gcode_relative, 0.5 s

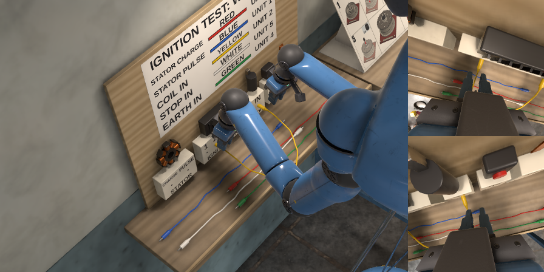R 586 -161 983, 31 -4 -95, -12 -99 0, 18. L 592 75 983, 28 1 -96, 12 -99 2, 18. Base. Camera -299 869 2397, 51 -41 -75, -73 -67 -12

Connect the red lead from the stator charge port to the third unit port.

T1 G91 G1 X-24.0 Y-68.3 Z-1.0 A0.0 B0.5 C-19.9 S17.7
T2 G91 G1 X-19.0 Y16.6 Z-1.1 A-3.3 B0.8 C19.5 S18.1
